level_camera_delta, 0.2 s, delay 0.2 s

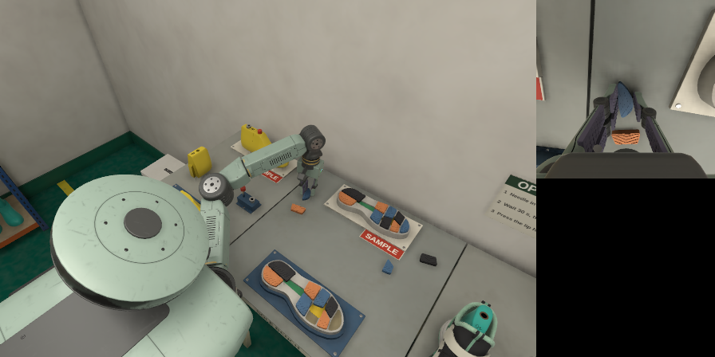R 127 891 870, 0 100 0, 86 0 -51, 23. Base. Camera 916, -2 69 73, 100 3 0

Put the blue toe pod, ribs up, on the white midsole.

R501469490505500498490 B500500500
